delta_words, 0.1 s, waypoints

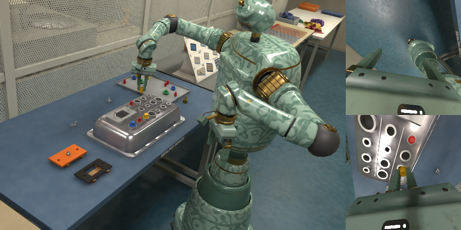R -47 679 1455, 1 100 1, -100 1 -1, 16. L 239 628 928, 0 100 0, -22 0 98, 110. Base. Camera 839, 7 48 87, 99 -15 0

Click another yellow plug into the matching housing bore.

R right 9 down 4 near 74 tipnear 1 close 16 L right 0 tipaway 0 B501500500
